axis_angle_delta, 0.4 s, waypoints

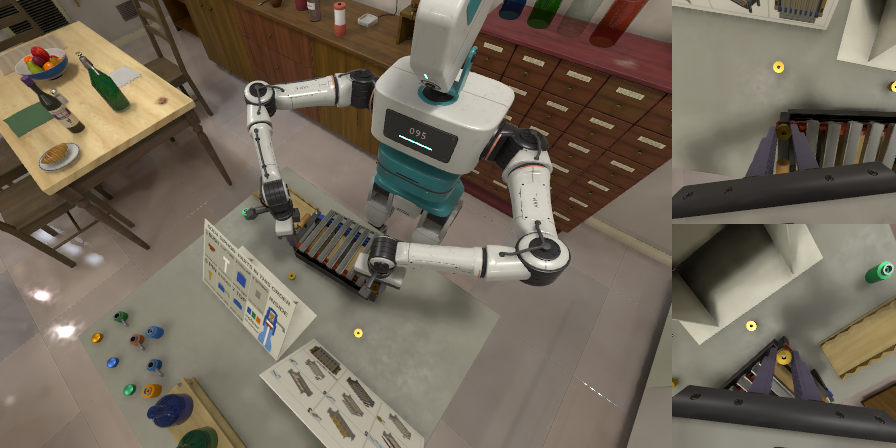R 479 -230 134, 0 0 -100, -74 -68 0, 26. L 462 95 133, 0 0 -100, 22 -98 0, 26. Base. Camera 731 186 986, -39 -33 -86, -59 81 -5

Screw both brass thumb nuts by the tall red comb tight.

right position: 0.0 0.1 -0.1; rotation: 0.01 0.00 -1.00 50.6; gripper: 0.0
left position: 0.1 0.0 -0.1; rotation: -0.01 0.00 -1.00 50.7; gripper: 0.0
base: 0.0 0.0 0.0
